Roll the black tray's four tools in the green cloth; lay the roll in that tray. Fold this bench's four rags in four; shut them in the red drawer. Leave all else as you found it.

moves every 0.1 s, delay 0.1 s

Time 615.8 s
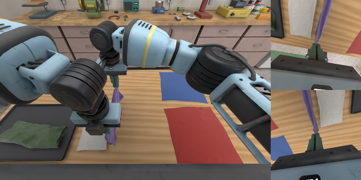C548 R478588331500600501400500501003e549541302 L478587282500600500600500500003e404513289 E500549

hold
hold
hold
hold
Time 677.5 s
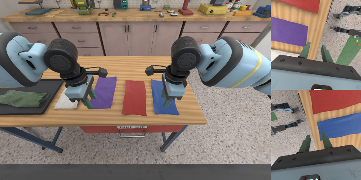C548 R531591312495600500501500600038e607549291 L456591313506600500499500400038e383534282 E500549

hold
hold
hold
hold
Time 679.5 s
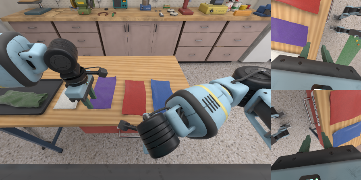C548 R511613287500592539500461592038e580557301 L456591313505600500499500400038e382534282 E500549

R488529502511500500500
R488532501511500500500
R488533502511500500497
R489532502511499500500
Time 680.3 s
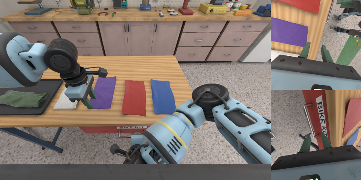C548 R502638288500577564501436577035e560574297 L456591313505600500499500400038e382534281 E500549

R497515500504500500500
R498508500
R499503500501500500500
hold
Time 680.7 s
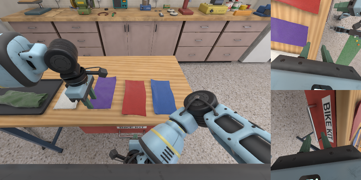C548 R500643288500573568501432573035e558577296 L456591313505600500499500400038e382534282 E500549

hold
R500502502
R500505505
R501508507
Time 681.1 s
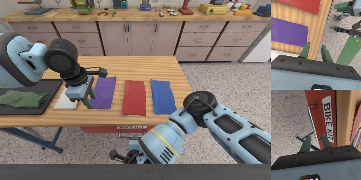C548 R500644289500573568501432573035e558577296 L456591313505600500499500400038e382534282 E500549

R501510508
R500511508
R500511509
R500511509
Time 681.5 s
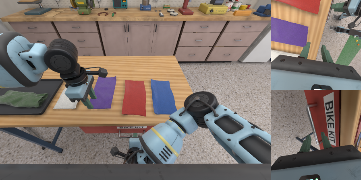C548 R501648292500573568501432573035e559578295 L456591313505600500499500400038e382534282 E500549

R501511508
R501508506500499499500
R500506504
R499503503500500500500
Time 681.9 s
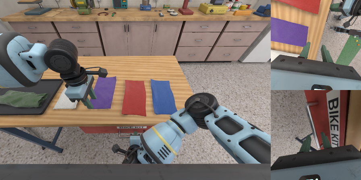C548 R501652296500573568499432573035e560579295 L456591313505600500499500400038e382534282 E500549

hold
hold
hold
R500500500500500500465
hold
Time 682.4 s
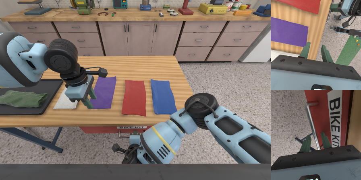C548 R501653296500573568500432573034e560579295 L456591313505600500499500400038e382534282 E500549

hold
hold
hold
hold
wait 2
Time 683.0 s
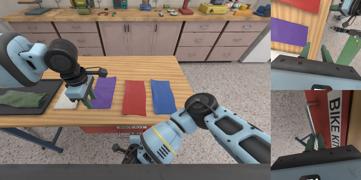C548 R501653296500573568499432573012e560579295 L456591313505600500499500400038e382534282 E500549

R500500497
R500500495499500501500
R500500491e498500500
R500501488498501501500
R500501483497501501500
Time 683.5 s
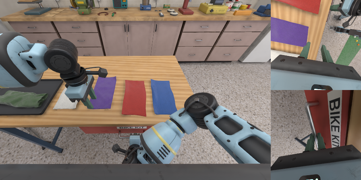C548 R501653295500573568500432573012e559579295 L456592312505600500499500400038e382534281 E500549

R500501480
R500501480496500501500
R500501481
R500501482496501501500
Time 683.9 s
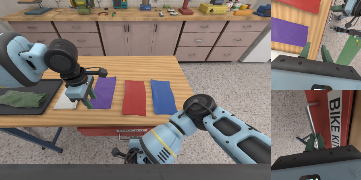C548 R501653291500574567500433574012e559581294 L456592312505600500499500400038e382534281 E500549

R500502483
R500502485
R500502486
hold
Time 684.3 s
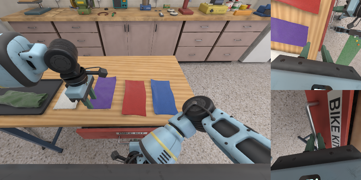C548 R501653288501575566500434575012e558582293 L456592312505600500499500400038e382534281 E500549

hold
hold
R499502488496501501500
R499502483494501501500
R499503478493500502500e499504498
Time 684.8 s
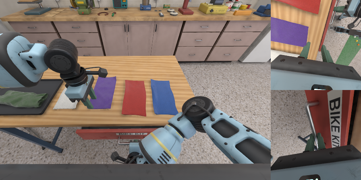C548 R501653286501577564500436577012e558583293 L456592312505600500499500400038e382534281 E500549

R499503475493500502500
R499503472491500502500
R499504471490501502500
R498504470490501502500
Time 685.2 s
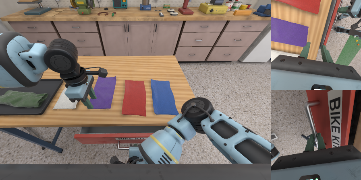C548 R501653278501582558500442582012e558584292 L456591312505600500499500400038e382534281 E500549

R498505470490500502500
R498505470490500502500
R498505469489500502500e500508495
R498506469489500502500
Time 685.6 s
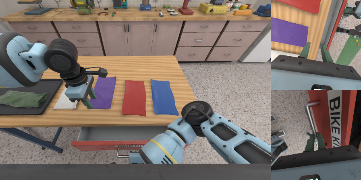C548 R501653270501586550501450586012e557587291 L456591312505600500499500400038e382534281 E500549

R497506469488500502500
R497506469488500502500
R497506469488500502500
R497507469488501502500
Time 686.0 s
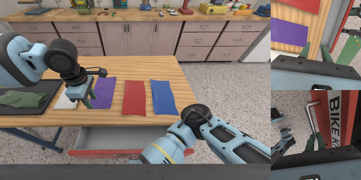C548 R501653259501592538500462592012e557590289 L456592312505600500499500400038e382534281 E500549

R497507470489501502500
R497507470488500502500
R497507470488500502500e501509494
R496507471489501502500
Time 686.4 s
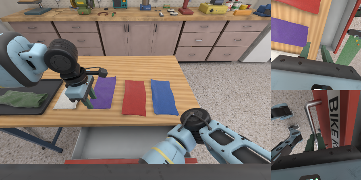C548 R501653250501596527500473596012e557593287 L456591312505600500499500400038e382534281 E500549

R496506473489501502500
R496506477490501502500
R496506482493501503500
R496506486
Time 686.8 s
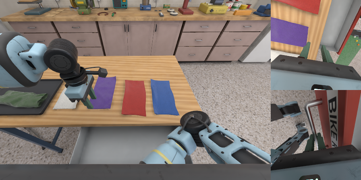C548 R501653243501598518500482598012e558595285 L456591312505600500499500400038e382534281 E500549

R496506490496501502500
hold
hold
R496504493498502502517
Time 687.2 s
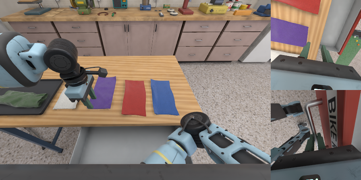C548 R501653243501599516500484599012e558595285 L456591312505600500499500400038e382534281 E500549

R496503493
hold
hold
hold
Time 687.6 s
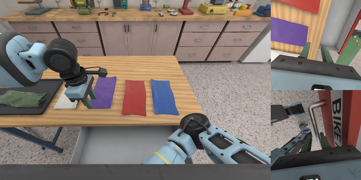C548 R500653241500599515501485599029e558596285 L456591312505600500499500400038e382534282 E500549

hold
hold
R500494499498500500500
R500487498497500500500
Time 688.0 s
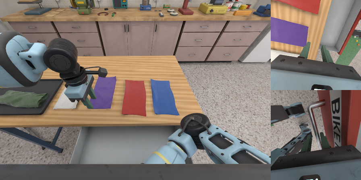C548 R500652241499599514502486599029e559596285 L456591312505600500499500400038e382534282 E500549

R500482498497500500500
R501479499496500500500
R503476501495499500500e504489508
R505474505495499500503e507486510
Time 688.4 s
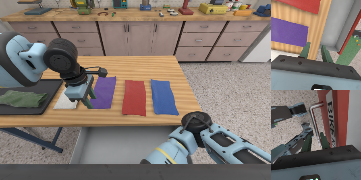C548 R501645240499600509501491600029e560593287 L456591312505600500499500400038e382534282 E500549

R508472509495500500500e510480514
R511471513495500500503e513470518
R513472515496499499500e516469517
R513474516497499499500e519475512
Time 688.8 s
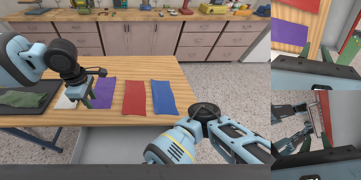C548 R505631245500600501500499600034e565582294 L456591313505600500499500400038e382534282 E500549

R513477518e521480509
R513481518499500500505e522482506
R513483520
R514483523
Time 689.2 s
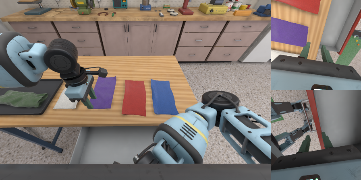C548 R511622254500600499500501600040e575573297 L456591313505600500499500400038e382534282 E500549

R515484525
R516485527500500500505
R515486528
R515486528500501500503
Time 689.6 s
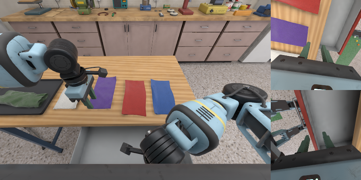C548 R517616263500600499500501600045e588566296 L456591313505600500499500400038e382534281 E500549

R514487527
R513489525
R512491523
R511493520
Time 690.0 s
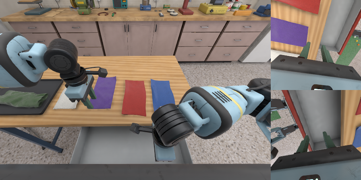C548 R522611275499600499500501600048e598560294 L456591313505600500499500400038e382534282 E500549

R508495516
R506497512500499500503
R503498507
R501499502
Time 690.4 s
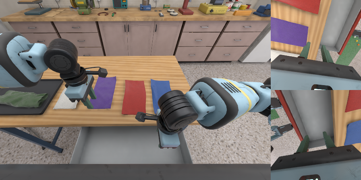C548 R526609281499600499500501600051e603558292 L456591313505600500499500400038e382534282 E500549

hold
hold
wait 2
R502498506 L494501504500500500503
R504496512500501499503 L487502508500500501507
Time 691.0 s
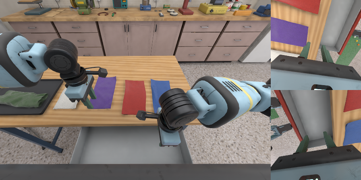C548 R526609281500600499499501600051e603558292 L456591313505600500499500400039e382534281 E500549

R506494518 L481504512
R508493522500500500503 L478505515500500502505
R510492526 L475506517
R510492529 L472507520500500502504
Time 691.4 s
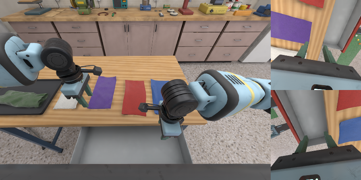C548 R529606290500600500500500600054e607555291 L447593318503600500499500400050e379536278 E500549

R510492531e507490497 L470508521500500502500
R510493531500500499505 L470508521500500502504
R511494532 L470508522
R510495532 L472508522501500501503e497501497
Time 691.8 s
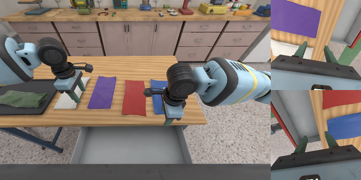C548 R533603303501600499500501600059e609552290 L434596327501600499499499400058e376538276 E500549

R509497531 L475508521501500501500
R508500530501501500504 L477508520
R507502531 L478510520
R507505533500500500500 L478511522500500500505
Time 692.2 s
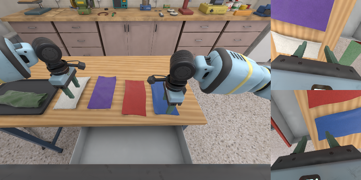C548 R536602317501600500501500600063e608551290 L424600336500600500499500400061e376539276 E500549

R507508534 L478512523
R507511535500500500504e492500505 L478514524
R507512534 L479513523
R507512534 L480513522500499501503
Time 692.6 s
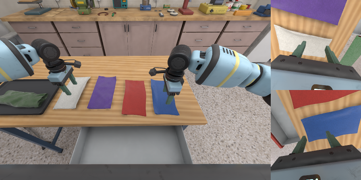C548 R540606333501600499501501600067e605552292 L413606347501600499499499400066e379542279 E500549

R505511530 L483512521
R505511527501500500503 L485511518
R504509521 L488509514
R503507515500500500500 L491506510
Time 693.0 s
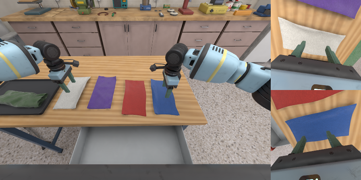C548 R542610344501600500501500600070e600554294 L407610354500600499500499400069e383545282 E500549

R501503508 L496503505
L499501501501500500500
Le499496499
R500500499
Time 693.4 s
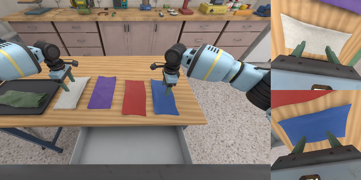C548 R542611347500600500501500600070e598554295 L405611356500600500500500400069e383545283 E500549

hold
hold
L500500500
R500501500
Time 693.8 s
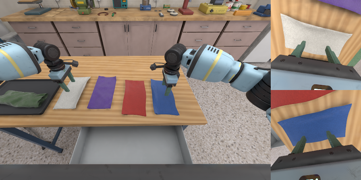C548 R542612347501600500501500600070e599554295 L405611356500600500500500400069e383545283 E500549

R499505500
R499510499
R498513499
R498515499
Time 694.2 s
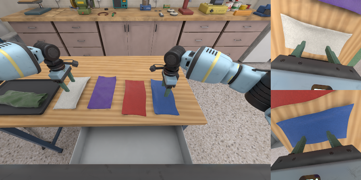C548 R542615347500600500501500600070e598556295 L405611356500600500500500400069e383545283 E500549

R498515498
R499513498
R499510499
R499507500
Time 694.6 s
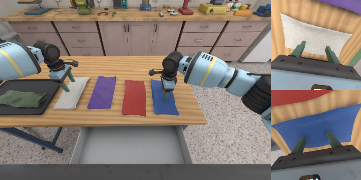C548 R541621346500600500501500600070e598559294 L405611356500600500500500400069e383545283 E500549

R499503500
hold
hold
R500501500
R500503500
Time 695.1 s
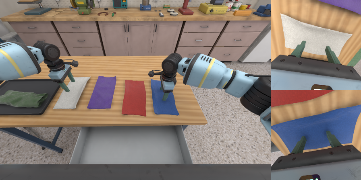C548 R541622346500600500501500600070e597559294 L405611356500600500500500400069e383545283 E500549

R500505500
R500505500
R500505500
R500505500
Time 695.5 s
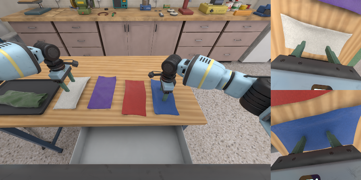C548 R541623347500600500501500600070e597560294 L405611356500600500500500400069e383545283 E500549

R501506499500500500490
R501506499500500500490
hold
hold
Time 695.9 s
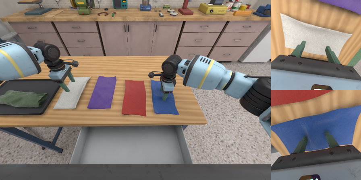C548 R541623347500600501501499600061e598560294 L405611356500600500500500400069e383545283 E500549

R501505500499500500492
hold
hold
hold
R500506499500500500493
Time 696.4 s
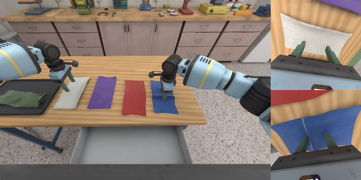C548 R541623347500600500501500600053e597560294 L405611356500600500500500400069e383545283 E500549

hold
R501505499
hold
R501506499499500499492
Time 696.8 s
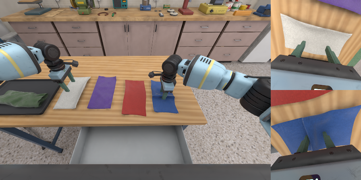C548 R541623347499600500501500600041e598560294 L405611356500600500500500400069e383545283 E500549

hold
R500505499
R500505499500500500500
R501506499500500500493
hold
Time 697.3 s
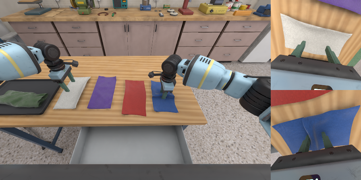C548 R541623347500600501501499600034e598560294 L405611356500600500500500400069e383545283 E500549

hold
hold
R501505499499500500492
hold
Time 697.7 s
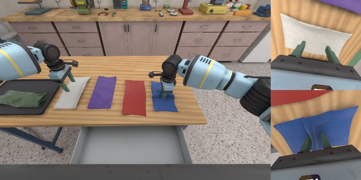C548 R541623347499600500501500600026e598560294 L405611356500600500500500400069e383545283 E500549

R501506500
hold
R501506499500500499492
hold
hold
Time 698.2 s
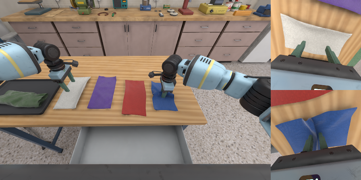C548 R541623347500600501500499600019e598560294 L405611356500600500500500400069e383545283 E500549

hold
R501505500499500500490
R501505500499500500490
R501506500500500500504
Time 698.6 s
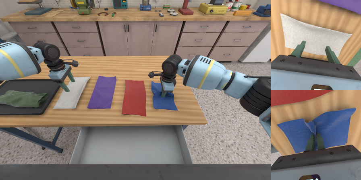C548 R541623347499600500500500600009e597560294 L405611356500600500500500400069e383545283 E500549

R500500501
hold
R500501500
hold
